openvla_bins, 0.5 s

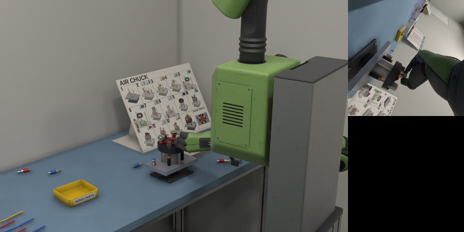R 24 78 1734, -56 -19 81, -83 18 -53, 7, tips 15 32 123, 16 63 125, 6 45 63, -10 43 55. Base. Camera 778, 0 -95 -32

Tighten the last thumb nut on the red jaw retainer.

127 128 128 115 155 131 38 126 100 139 123 159 141 128 128 128 128 128 128 128 128 128
